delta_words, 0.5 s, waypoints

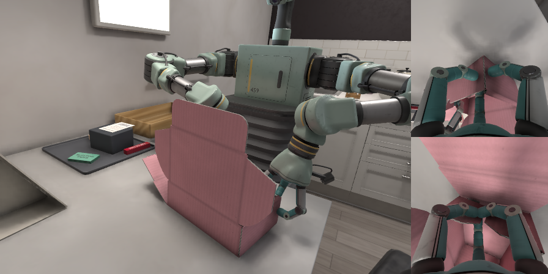R -32 350 566, -22 94 -27, 90 30 30, 1, tips 0 -10 131, 5 0 131, -11 3 133. L 173 343 481, -29 96 -2, 50 14 -86, 16, tips 0 25 130, 10 -5 129, -10 -5 125. Base. Camera 381, 2 34 94, 100 -5 0

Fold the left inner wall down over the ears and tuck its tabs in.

R right 2 down 7 away 1 tipaway 1 ccw 1 open 5t500515489i482492481m524489479 L right 2 down 3 near 2 cw 4 tipright 5 close 2t500495499i499506500m494497506 B500500500
